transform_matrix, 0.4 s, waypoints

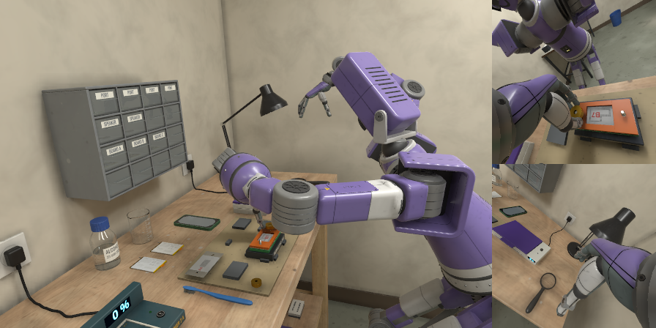R 377 -423 313, 0 0 -100, 100 0 0, 96, tips 15 -12 123, 21 106 124, 4 106 125, -13 107 122. L 465 130 68, 0 -2 -100, 91 41 -1, 23, tips 15 -27 124, 24 -66 125, 6 -65 125, -10 -43 56. Base. Camera 248 986 497, 30 -92 -26, -96 -29 -8
right matrix: 0.000 1.000 0.000 0.377 1.000 0.000 -0.001 -0.423 -0.001 0.000 -1.000 0.313; gripper: 0.096; thumb: 0.015 -0.012 0.123; index: 0.021 0.106 0.124; middle: 0.004 0.106 0.125; ring: -0.013 0.107 0.122
left matrix: -0.411 0.912 0.001 0.465 0.911 0.411 -0.019 0.130 -0.018 -0.007 -1.000 0.068; gripper: 0.023; thumb: 0.015 -0.027 0.124; index: 0.024 -0.066 0.125; middle: 0.006 -0.065 0.125; ring: -0.010 -0.043 0.056
base: 0.000 0.000 0.000

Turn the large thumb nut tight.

right matrix: 0.000 1.000 0.000 0.377 1.000 0.000 0.000 -0.423 0.000 0.000 -1.000 0.313
left matrix: 0.482 0.876 -0.001 0.464 0.876 -0.482 -0.001 0.130 -0.001 0.000 -1.000 0.068; gripper: 0.008; thumb: 0.014 -0.036 0.122; index: 0.023 -0.061 0.124; middle: 0.006 -0.063 0.124
